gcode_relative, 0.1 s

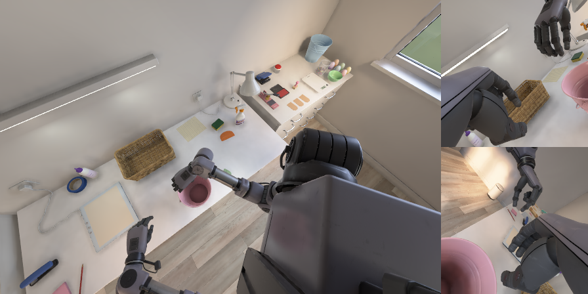R 407 -121 1050, 26 10 -96, 37 91 19, 32, tips 15 24 124, 23 71 125, 5 71 125, -13 71 122, -33 71 110. L 473 92 1050, 25 -39 -89, -47 75 -46, 14, tips 15 -26 124, 22 -67 125, 5 -44 74, -11 -40 66, -27 -38 60. Base. Camera 182 -56 1819, 15 -39 -91, -93 -36 0

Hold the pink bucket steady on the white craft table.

T1 G91 G1 X0.0 Y0.0 Z0.0 A0.0 B0.0 C0.0 S32.2
T2 G91 G1 X0.0 Y0.0 Z0.0 A0.0 B0.0 C0.0 S13.4
M100 (base) -13.7 -29.7 2.6
